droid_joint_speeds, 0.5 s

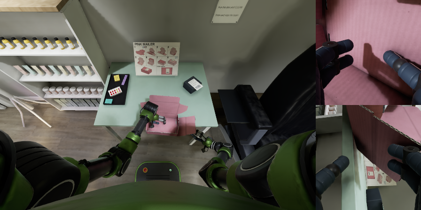R joints 55 -1 55 50 -83 -130, 375 -268 28, 57 82 8, -4 -7 100, 52, tips 0 -35 146, 12 34 146, -12 34 147. L joints -25 7 79 -6 -88 -68, 459 -23 34, -3 -55 -83, 4 83 -55, 40, tips 0 29 145, 12 -28 146, -12 -28 147. Torso joints 747. Base. Head 0 60. Camera 95 -2 936, 50 0 -87, 0 -100 0

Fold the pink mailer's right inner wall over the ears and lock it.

[-0.56, -0.24, 1.02, -0.61, -0.27, 0.49, 0.59, 0.000, 0.000, 0.000, 0.000, 0.000, 0.000, 0.000, 0.000, 0.000, 0.00, 0.00, 0.00, 0.00, 0.00, 0.00, 0.47, 0.000, 0.000, 0.000, 0.000, 0.000, 0.000, 0.000, 0.000, 0.000, 0.000, 0.000, 0.000, 0.000, 0.00, 0.00]
